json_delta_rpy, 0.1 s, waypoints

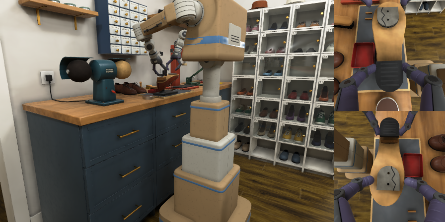R 432 -215 1094, 1 47 -88, 100 -2 0, 57, tips 0 -37 136, 0 37 136. L 431 -83 1066, 0 -56 -83, -100 0 0, 47, tips 0 32 146, 0 -32 146. Base. Camera -510 1153 1135, 57 -79 -22, -81 -59 0

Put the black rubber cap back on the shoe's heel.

{"right": {"position": {"x": -0.4, "y": -0.1, "z": 0.2}, "thumb": {"thumb_x": 0.0, "thumb_y": -0.4, "thumb_z": -0.3}, "index": {"index_x": 0.0, "index_y": -0.5, "index_z": -0.4}}, "left": {"position": {"x": 0.2, "y": 0.3, "z": -5.5}, "rotation": {"roll": 0.4, "pitch": -0.3, "yaw": 0.0}, "grip": 0.26, "thumb": {"thumb_x": 0.0, "thumb_y": -30.4, "thumb_z": -10.3}, "index": {"index_x": 0.0, "index_y": 45.6, "index_z": -21.9}}, "base": {"forward": 0.8, "left": 0.7, "turn_left": 0.0}}
